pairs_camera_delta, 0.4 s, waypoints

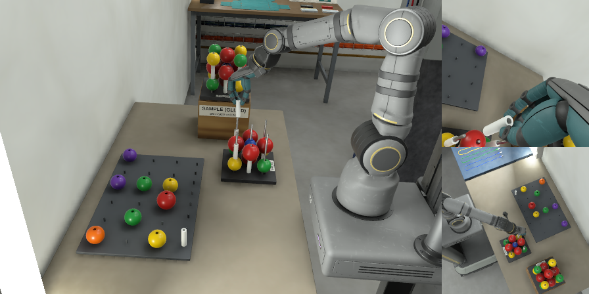R 53 -132 1162, 0 86 50, -83 -28 48, 3, tips 12 30 104, 18 50 105, 4 41 104. Base. Camera 747, 4 -85 -53

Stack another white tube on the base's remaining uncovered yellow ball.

position x=+95 y=-7 z=+78 rotation rx=+1.4 ry=-2.2 rz=+1.4 grip=-3 thumb thumb_x=+1 thumb_y=+5 thumb_z=-2 index index_x=-1 index_y=-6 index_z=-2 middle middle_x=+0 middle_y=+0 middle_z=+0 | base forward=+0 left=+0 turn_left=+0.0
